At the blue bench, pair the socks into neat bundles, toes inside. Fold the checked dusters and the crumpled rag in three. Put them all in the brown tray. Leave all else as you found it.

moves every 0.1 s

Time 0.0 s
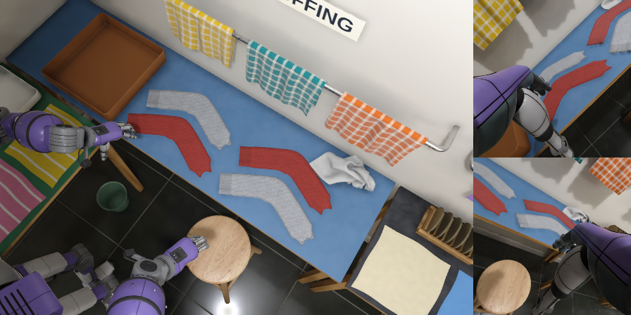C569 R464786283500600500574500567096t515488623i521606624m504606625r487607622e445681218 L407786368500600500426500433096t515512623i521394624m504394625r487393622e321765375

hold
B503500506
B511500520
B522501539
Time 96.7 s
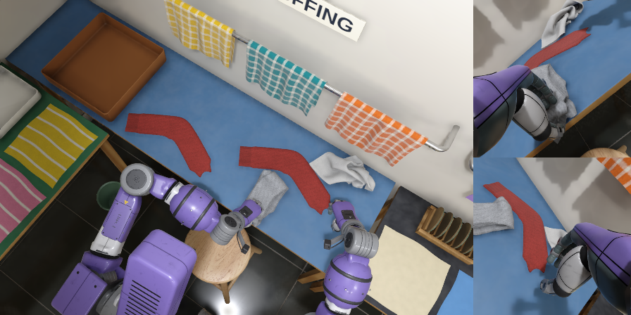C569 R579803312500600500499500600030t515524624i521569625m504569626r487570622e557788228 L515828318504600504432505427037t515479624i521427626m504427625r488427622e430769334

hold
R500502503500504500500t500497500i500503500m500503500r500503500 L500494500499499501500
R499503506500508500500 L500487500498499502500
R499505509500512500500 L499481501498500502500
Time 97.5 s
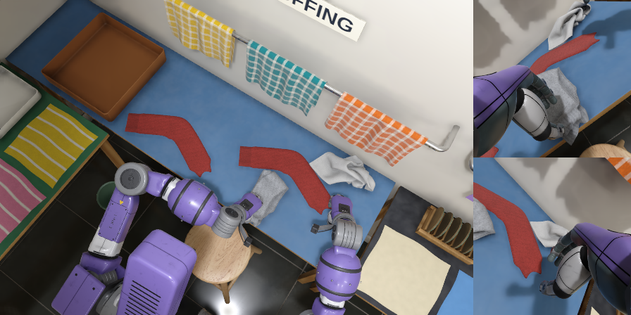C569 R579806318500600500529500596036t515521624i521572625m504572626r487573622e556790230 L514818321500600500436500423037t515479624i521427626m504427625r488427622e429763333

R498506513500515500500 L499489524500492500500
R498505513500514500500 L500490532500492500500
R499505513500514500500 L501491537500492500500
R499506513500515499500 L502493542500492500500e497500501
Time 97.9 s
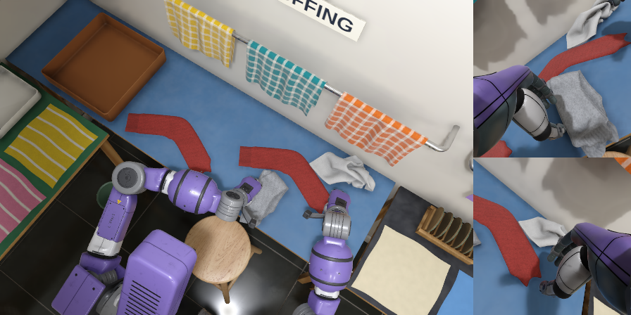C569 R578809324500600500549500587036t515521624i521572625m504572626r487573622e554790235 L514814335500600499445499416037t515479624i521427626m504427625r488427622e427763333

R499506513500515499500 L502495542500492500500
R499506513500515500500 L502495541501492500500
R499507513500515500500 L502497540501492500500
R499508512500513500500 L502500537501492500500
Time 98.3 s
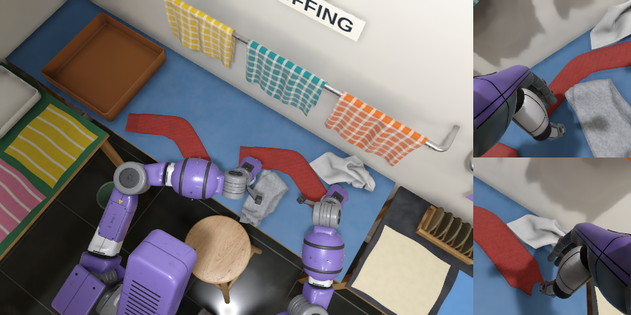C569 R578812329500600500566500575036t515521624i521572625m504572626r487573622e552790241 L515812352499600500455499411037t515479624i521427626m504427625r488427622e428764333

R499509512500512499500 L501503537500492500500
R499509513500511499500 L501506537500492500500e508505498
R499510513501511500500 L501509538501492499500
R499512513500511500500 L501513537501492499500
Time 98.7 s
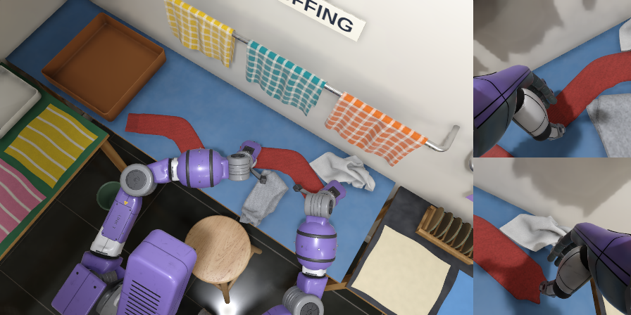C569 R578815334500600500578500563036t515521624i521572625m504572626r487573622e549791247 L515815367500600499465499406037t515479624i521427626m504427625r488427622e431767333

R499515512500511500500 L501517534501492500500
R499516510500511499500 L502518526501493500500
R500518507500510500500 L501519518501494500500
R499522505500506500500e496506505 L501523511500496500500
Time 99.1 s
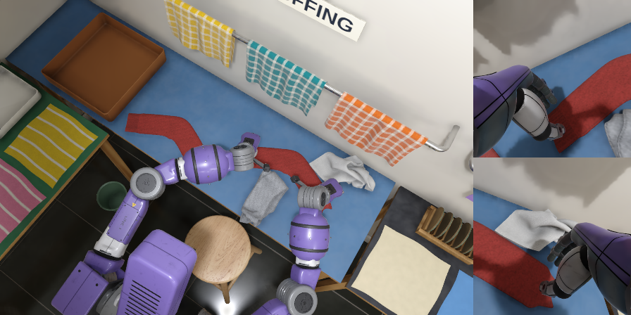C569 R577822338500600500586500551036t515521624i521572625m504572626r487573622e545792253 L516822377499600499475499403037t515479624i521427626m504427625r488427622e436773332

R499525503 L501525506
R500523501 L501524502
R500518501 L501518501
R500510500 L500511501
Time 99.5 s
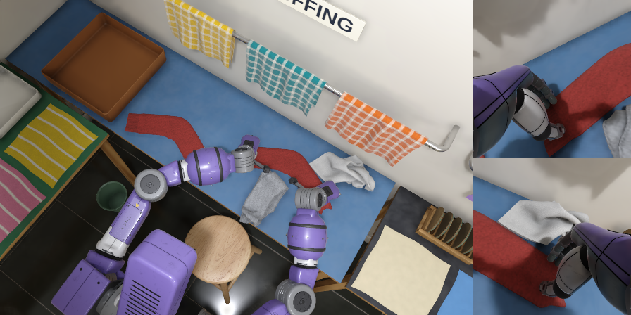C569 R577831339500600500586500551036t515521624i521572625m504572626r487573622e545796252 L516831378499600499475499403037t515479624i521427626m504427625r488427622e438778332

R500505500
R500500500
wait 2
R500501500 L500501500
R500502500 L500502500
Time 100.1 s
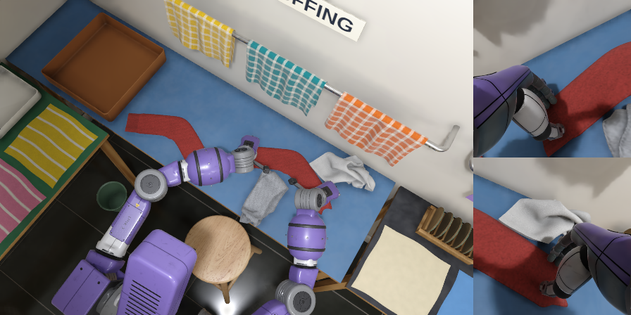C569 R577832339500600500586500551036t515521624i521572625m504572626r487573622e545797252 L516832378499600499475499403037t515479624i521427626m504427625r488427622e438778332

R500503500 L500503500
R500503500 L500503500
R500503500 L500503500
R500503500 L500503500
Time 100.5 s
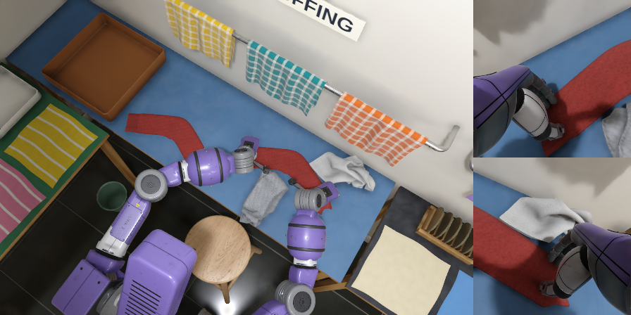C569 R577833339500600500586500551036t515521624i521572625m504572626r487573622e545797252 L516833378499600499475499403037t515479624i521427626m504427625r488427622e438779332

R500504500 L500503500
R500504500 L500503500
R500504500 L500504500
L500504500
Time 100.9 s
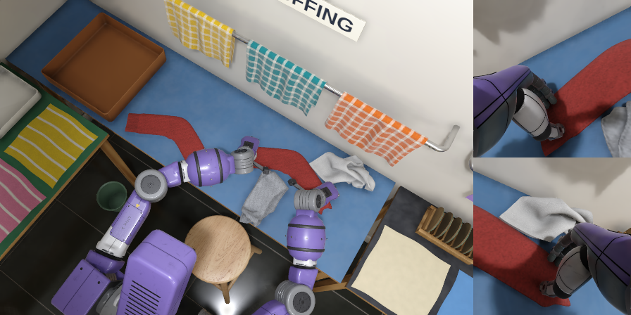C569 R577833339501600500586499551036t515521624i521572625m504572625r487573622e544798252 L516833378500600500475500403036t515479624i521427626m504428625r488427622e438779332

R500504500m500501500 L500504500500500500500
Li500501500
hold
Rm500501500
Ri500499500m500499500r500499500 Lt500499500i500502499m500501500r500501500
Rt500504500i500495500m500496500r500495500 Lt500495500i500506500m500505500r500505500
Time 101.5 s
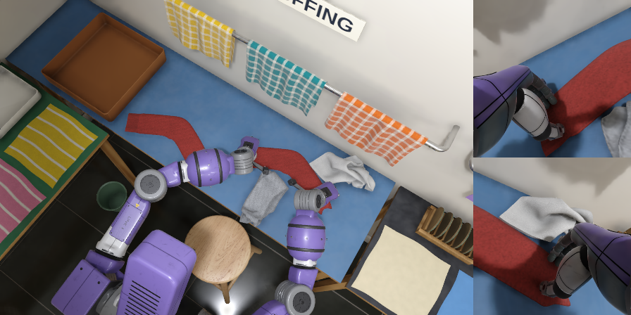C569 R577833339500600500586499551036t515521624i521572625m504572625r487572622e544798252 L516834378500600500475500403035t515479624i521429625m504428625r488428622e437779332

Li500505500
Ri500495500m500495500r500495500 Lm500504500r500505500
Rt500504500i500495500m500495500r500495500 Lt500496500i500505500m500505500r500505500
Rt500504500i500495500r500495500 Lt500496500i500505500r500505500
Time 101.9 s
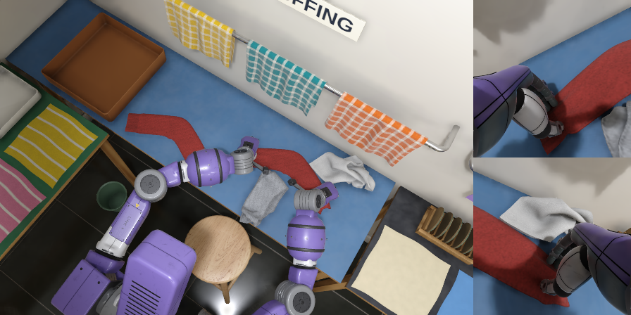C569 R577833339500600500586499551028t515524624i521567625m504566625r487566622e544798252 L516834378500600500475500403027t515475624i521433625m504433625r488434622e437779332

Rt500504500i500495500m500495500r500495500 Lt500496500i500505500m500504500r500505500
Rt500504500i500495500m500495500r500495500 Lt500495500i500505500m500505500r500505500
Rt500504500i500495500m500495500r500495500 Lt500495500i500505500r500505500
Rt500505500i500494500m500495500r500495500 L500503500t500495500i500505500m500505500r500505500
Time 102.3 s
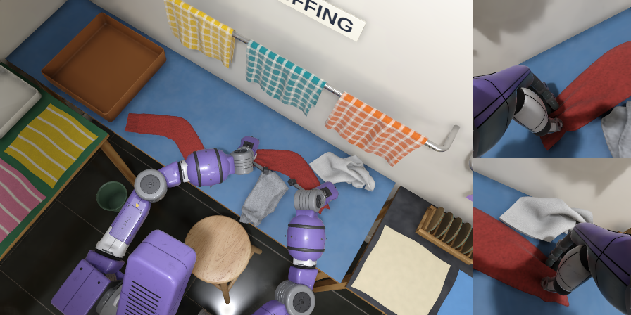C569 R577833339500600500586499551018t515528624i521561626m504561625r487560622e544798252 L516833378500600500475500403016t515470625i521439626m504439625r488440622e437779332

Rt500505500i500494500m500495500r500495500 Lt500495500i500506500m500505500r500505500
Rt500505500i500494500m500495500r500495500 Lt500495500i500506500m500505500r500505500
Rt500505500i500494500m500495500r500494500 Lt500495500i500506500m500505500r500506500
Rt500506500i500494500m500495500r500494500 L500504500t500494500i500506500m500505500r500506500
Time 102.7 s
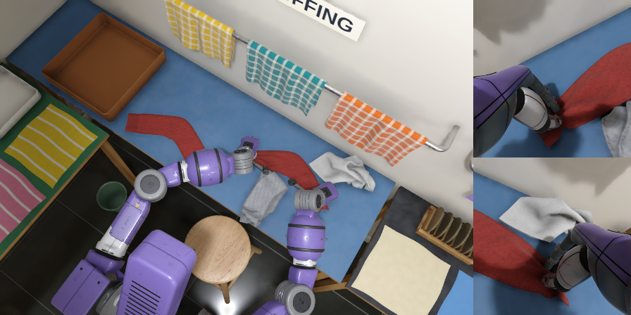C569 R577833339500600500586499551006t515533625i521554626m504554625r487553622e544798252 L516833378500600500475500403005t515465625i521446626m504445626r488447622e437779332

Rt500506500i500493499m500495500r500494500 Lt500494500i500507499m500505500r500506500
Rt500506500i500494498m500495500r500495500 Lt500493499i500507498m500506499r500505499
Rt500507500m500495500 L501504500t500497499m500506499
Rt500506498i500497499m500499499 Lt500492498m500502499
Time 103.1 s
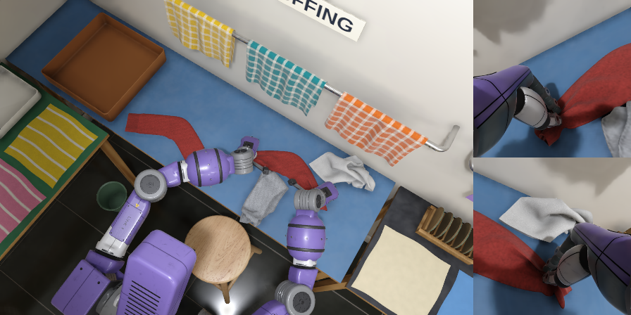C569 R577833339500600500586499551000t515535626i521549625m504550626r487547622e544798252 L516833378500600500475500403001t515464626i521449626m504449626r488453621e437779332

Rt502523492i498488495m501494497 Lt502477492i499512495m501505497
Rt504536483i497481491m501490494 Lt504464484i498519491m501508495
R501504500t506542478i498477488m501488494 L500503500t505458478i497524488m501511493
Rt506541478
L500504501
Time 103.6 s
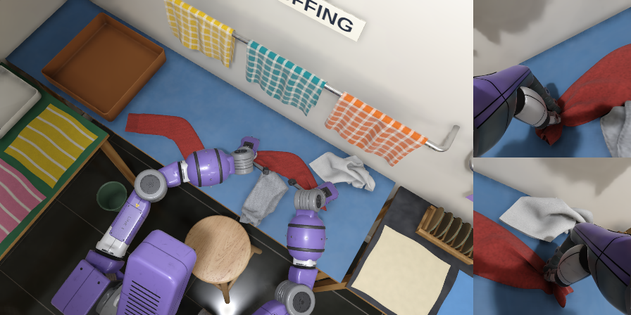C569 R577833339500600500586500551000t514540624i521547625m504549625r487547622e544798252 L516833378500600500475500403000t515461625i521448626m505450625r488453621e437779332

hold
R500504500t506537480
Li497525487
Rm500487493
hold
hold
R500505500
hold
R500504500
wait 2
R500499501 L501498501
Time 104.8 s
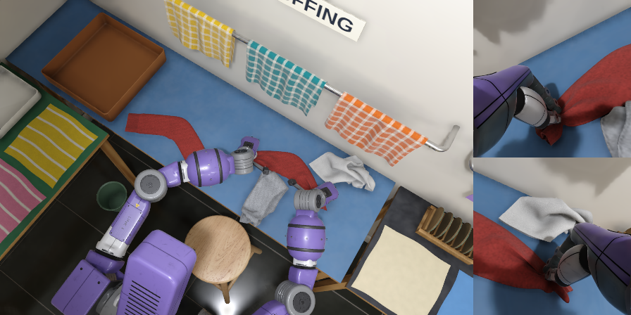C569 R577833339501600500586499551000t514541624i521547625m505549626r487547622e544798252 L516833378500600500475500403000t515461625i522449626m505450625r488453621e437779332

R501492502 L501491502
R501484503 L502483502m500510495
R500477503 L502477502i496524488
R500474502 L502474501501500500500
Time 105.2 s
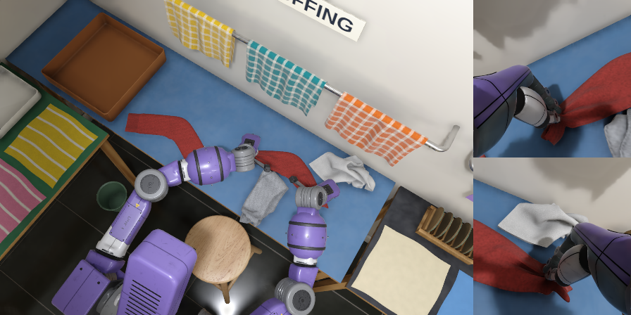C569 R577828340500600500586500551000t513541624i521547625m505549626r487547622e544795254 L517828379500600500475500403000t515460625i522449626m506450625r488453621e438777332

R500473501 L501473501
R499474501501500498500 L500474499502500500500
R499474501502500497500 L500474499503500499500m499511494
R499475501502500497500 L501474499504500499500
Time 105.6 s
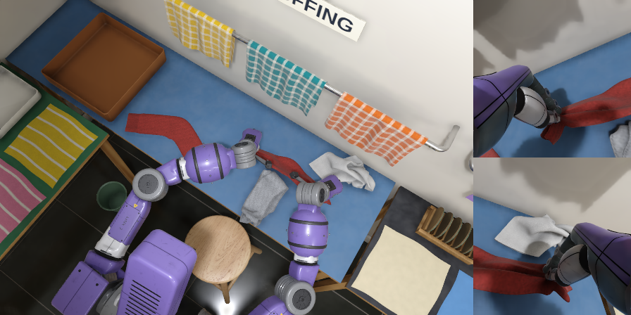C569 R577818340502600501586498551000t513541624i521547625m505549626r487547622e543790255 L517818379500600502475502403000t515460625i522450626m506450625r488453621e438772331

R498474501502500497500 L501475499503500499500e498485497
R498475500501500497500 L501475498503500499500
R499475500501500497500 L500474498503500499500
R498474500502500497500 L501475498503500500500
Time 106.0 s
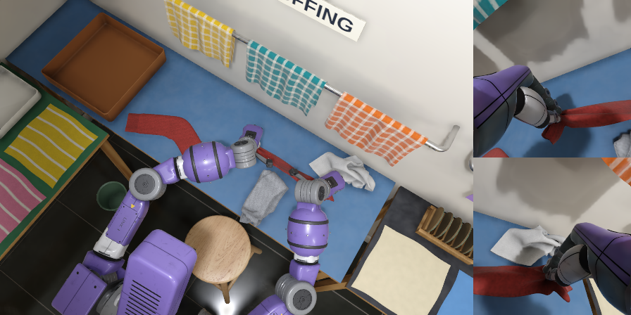C569 R577807340506600503586493551000t513541624i521547625m505549626r487547622e543785255 L518807378502600507475507403000t515460625i522450626m508450625r488453621e438766330

R498475500502500497500e500486499 L501475499504500500500
R498476499502500497500 L501476498504500499500
R498479499501500498500 L501478498503500499500
R498483500501500498500 L500484499
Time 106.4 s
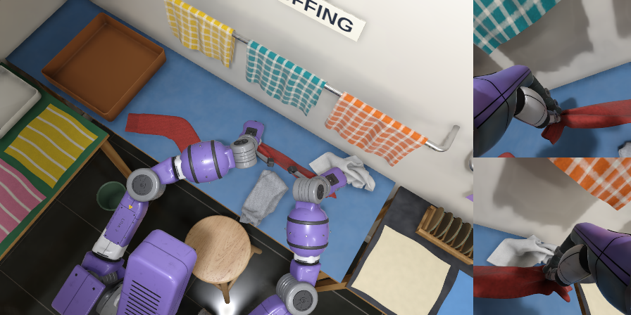C569 R576796340510599506585488550000t513541624i521547625m505549626r487547622e543780255 L518796378503599512475512404000t515460625i522450626m508450625r488453621e438762328

R499488500 L501488499501500500500
R500493500
L500498499
L500500500
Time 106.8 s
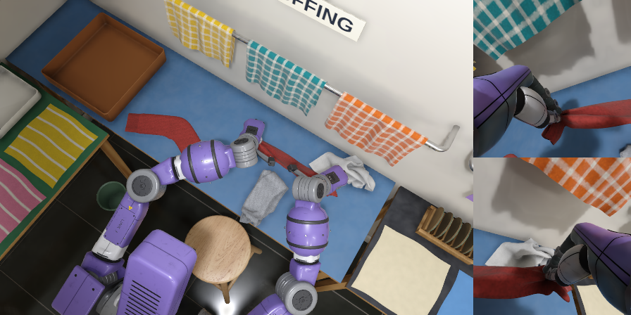C569 R576793340512599506585487550000t513541624i521547625m505549626r487547622e543778256 L518793377503599513475513404000t515460625i522450626m508450625r488453621e438761327

hold
hold
hold
R494500496 L494500496
R488500492 L488500492
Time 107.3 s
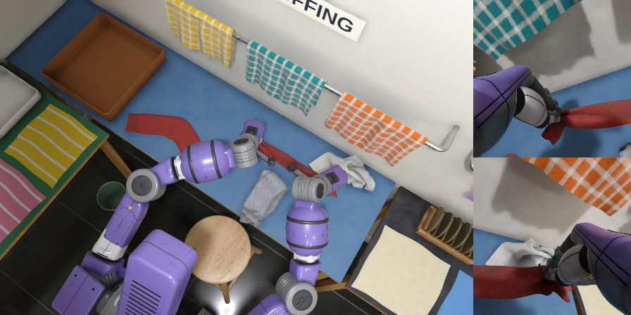C569 R576793340512599506585487550000t513541624i521547625m505549626r487547622e543779255 L518793377503599513475513404000t515460625i522450626m508450625r488453621e437761328

R482499487 L481499488e475493509
R477499485 L477499485e470492509
R475499482 L474499483500500500500e467493509
R474499483500500500500 L474499483500500500500e470493507
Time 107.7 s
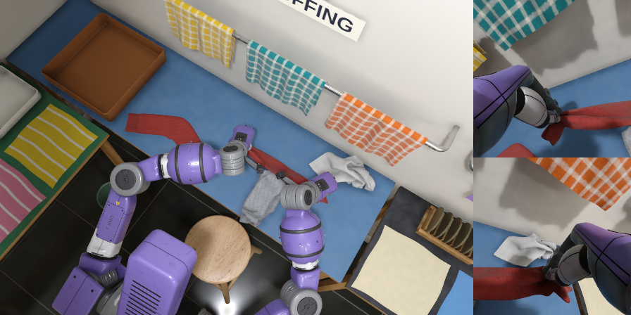C569 R566792334512599507585486550000t513541624i521547625m505549626r487547622e546782251 L509792371503599514475514404000t515460625i522450626m508450625r488453621e426758332

R475499482 L475499483
R475499483 L475499483
R477499484500501500500e504500493 L477499484e477503506
R479499486 L479499486500500500500e481509507
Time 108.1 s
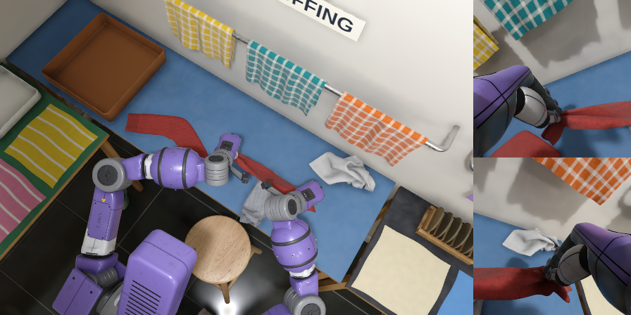C569 R557792328512599507585486550000t513541624i521547625m505549626r487547622e549783247 L499792365504599514475515404000t515460625i522450626m508450625r488453621e415757334

R484499489 L484500489e485507505
R488499492e502497496 L488500492e489502502
R493500495e502496496 L493500495
hold
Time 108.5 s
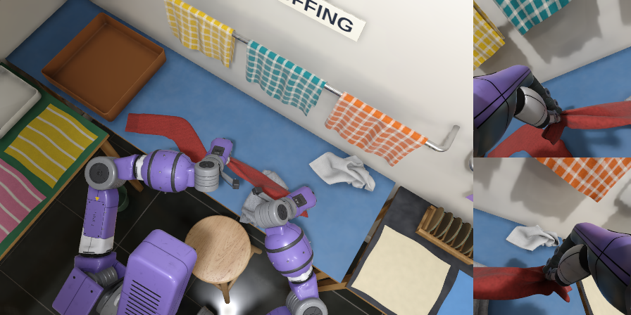C569 R551792324513599508586485550000t513542624i521547625m505549626r487547622e550782245 L493792361504599514475515404000t515460625i522450626m508450625r488453621e410758336

R500500500
hold
hold
B499503500
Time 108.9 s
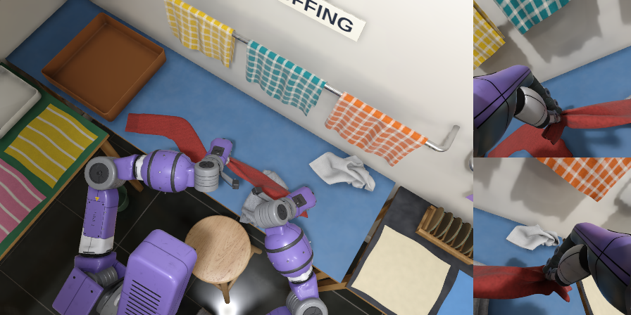C569 R551792323513599507586486550000t513542624i521547625m505549626r487547622e550782245 L493792361504599514475515404000t515460625i522450626m508450625r488453621e410758336

B497511500
B495519500
B493526500
B492530500
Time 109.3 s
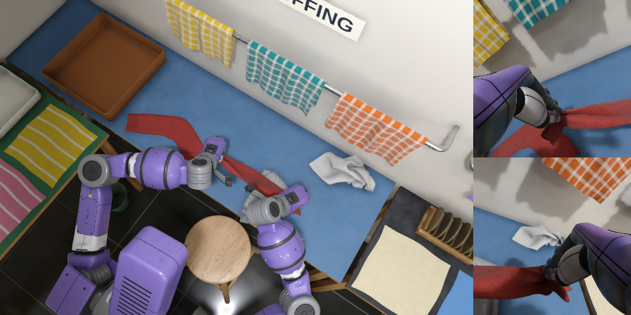C569 R544792326512599507586486550000t513542624i521547625m505549626r487547622e543782248 L486792363504599514475515404000t515460625i522450626m508450625r488453621e403758338

B492531500
B493527500
B494522500
B496513500
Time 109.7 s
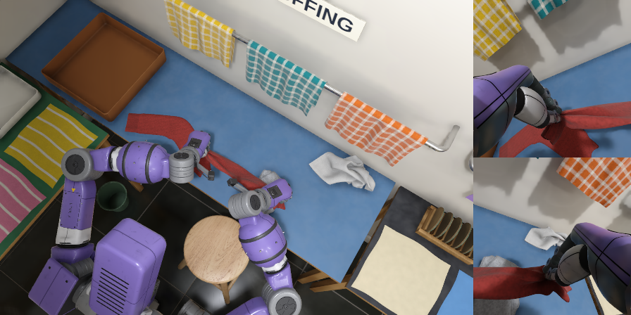C569 R533792330513599507586486550000t513542624i521547625m505549626r487547622e532782252 L475792367504599514475514404000t515460625i522450626m508450625r488453621e392758342

B498506500
B500504500
B500508500
B500515500
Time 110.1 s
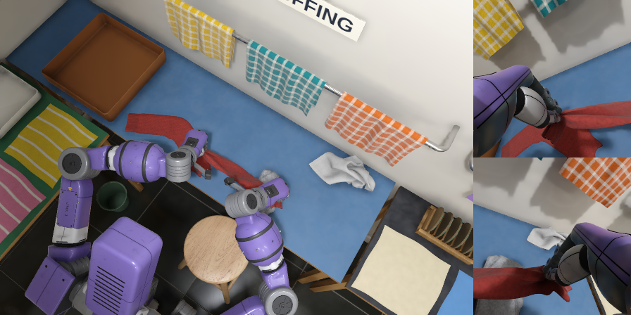C569 R531792330512599507586486550000t513542624i521547625m505549626r487547622e529782253 L474792368504599514475515404000t515460625i522450626m508450625r488453621e390758343

B500521500
B500526500
B500530500
B500534500
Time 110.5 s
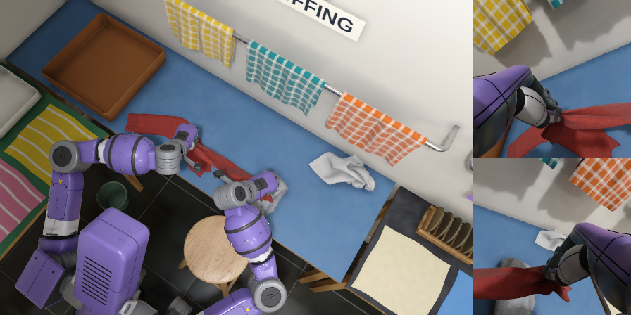C569 R522792336512599507586486550000t513542624i521547625m505549626r487547622e521782259 L465792374504599514475515404000t515460625i522450626m508450625r488453621e381758349

B500536500
B499537500
B499537500
B500538500
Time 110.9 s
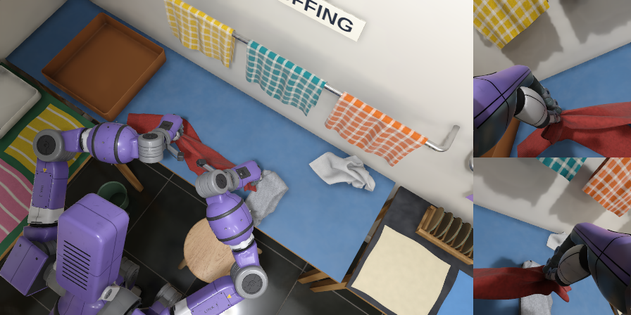C569 R510792345512599507586486550000t513542624i521547625m505549626r487547622e508782267 L452792382504599514475515404000t515460625i522450626m508450625r488453621e369758357

B500537500
B500535500
B500531500
B500527500
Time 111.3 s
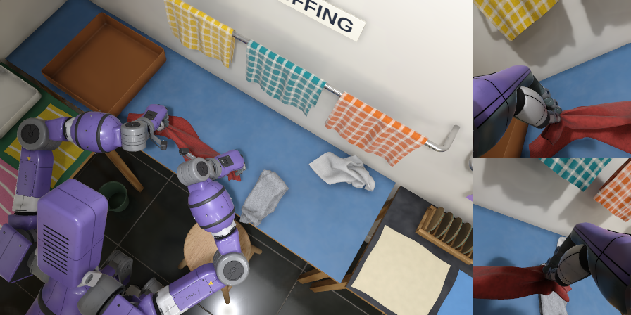C569 R497792353513599507586486550000t513542624i521547625m505549626r487547622e497782275 L440792391504599514475515404000t515460625i522450626m508450625r488453621e357758366

B500522500
B500517500
B500511500
B500506500
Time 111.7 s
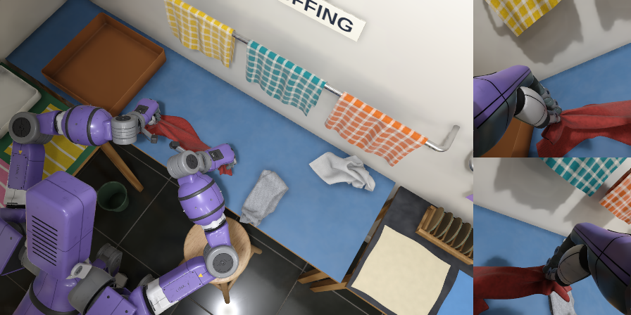C569 R491792358513599507586486550000t513542624i521547625m505549626r487547622e490782280 L434792395504599514475514404000t515460625i522450626m508450625r488453621e350758370

B502505500
B506510500
B511518500
B516526500
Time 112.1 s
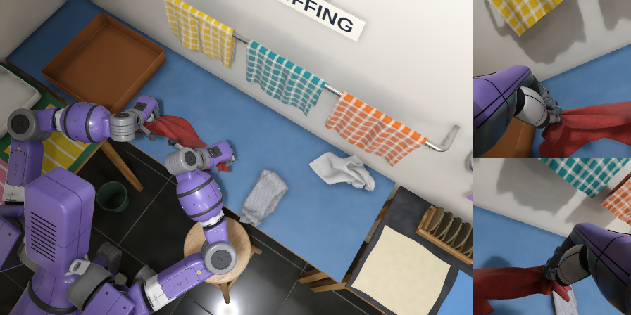C569 R490792360512599507586486550000t513542624i521547625m505549626r487547622e488782284 L432791397504599514475515404000t515460625i522450626m508450625r488453621e348758374

B519530500
B519531500
B517527500
B513521500
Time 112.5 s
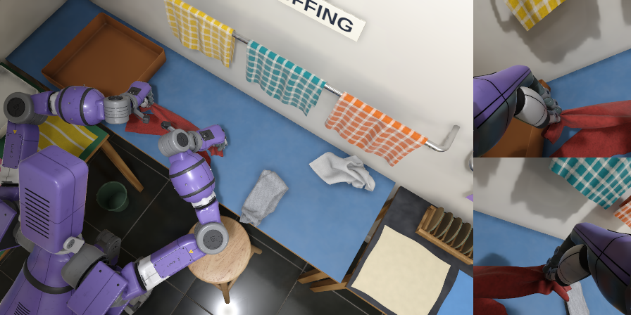C569 R484792374512599507586486550000t513542624i521547625m505549626r487547622e483782297 L427792411504599514475514404000t515460625i522450626m508450625r488453621e343758387

B507513500
B504506500
B508508500
B517515500
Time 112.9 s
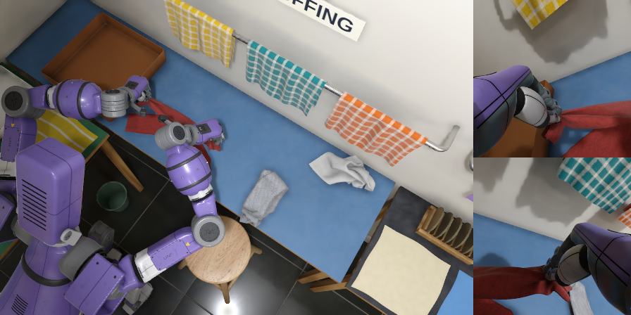C569 R482791379512599507586486550000t513542624i521547625m505549626r487547622e481782302 L424791416504599514475515404000t515460625i522450626m508450625r488453621e341758392

B524523500
B527526500
B522522500
B514514500
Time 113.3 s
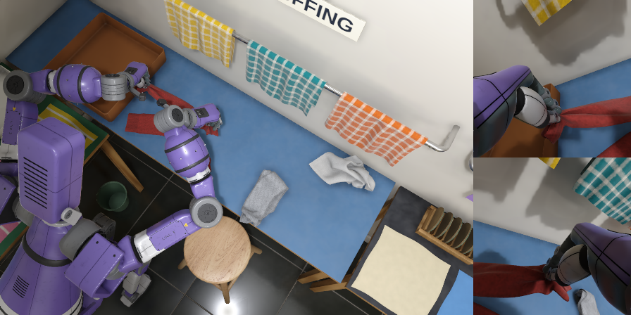C569 R480792393512599507586486550000t513542624i521547625m505549626r487547622e479782315 L422792430504599514475514404000t515460625i522450626m508450625r488453621e339758406

hold
hold
hold
hold
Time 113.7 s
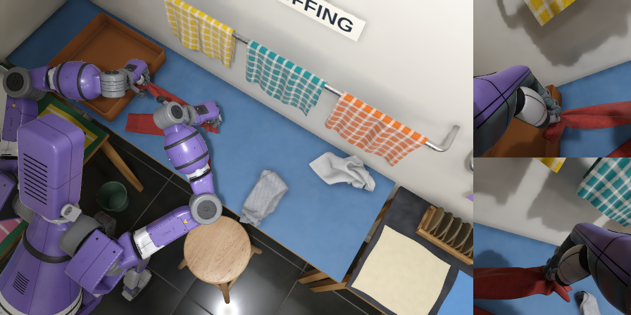C569 R479792395512599507586486550000t513542624i521547625m505549626r487547622e478782317 L422792432504599514475515404000t515460625i522450626m508450625r488453621e338758407

hold
hold
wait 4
R501504501 L500504501
R503508501e502499496 L499509502499500500500
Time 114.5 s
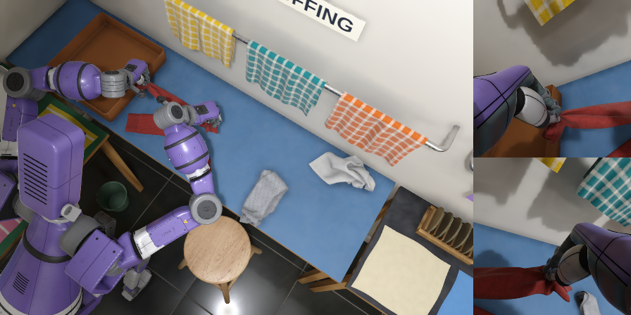C569 R479792395512599507586486550000t513542624i521547625m505549626r487547622e478782317 L422792432504599514475515404000t515460625i522450626m508450625r488453621e338759407

R505514501499500501500e504498492 L499514504
R505515501e504501492 L499516504499500501500
R504517500500500502500 L499518503499500501500
R503517500500500502500 L499517503498500500500
